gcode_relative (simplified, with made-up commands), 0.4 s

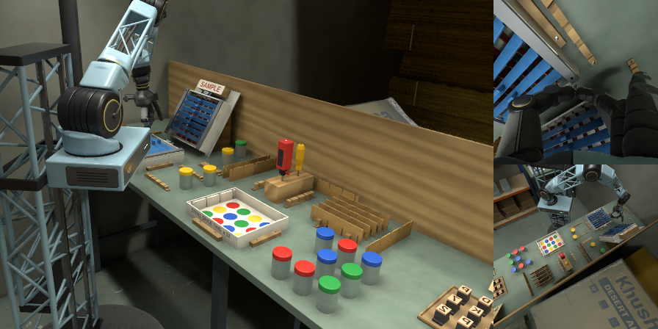R 51 775 96, 15 6 -99, 4 100 7, 1, tips 0 -14 158, 30 107 171, 0 10 160, -30 100 174. Base. Camera 480 -1136 672, 2 93 -37, 100 0 6

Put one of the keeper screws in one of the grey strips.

G91 G1 X0.3 Y-0.3 Z-0.9 A0.0 B0.0 C0.0 S0.2
